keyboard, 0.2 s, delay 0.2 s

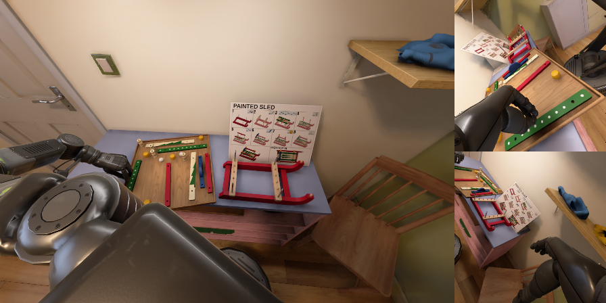R 599 238 90, 0 100 0, -35 0 94, 96, tips 15 -12 123, 21 106 124, 4 106 125, -13 107 122, -28 104 102. L -452 580 356, 0 100 0, -99 0 -12, 0, tips 15 -42 124, 24 -50 125, 6 -50 125, -10 -41 60, -22 -40 55. Base. Head 34 49. Camera 649, 0 75 66, 100 0 0

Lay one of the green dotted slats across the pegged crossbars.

-
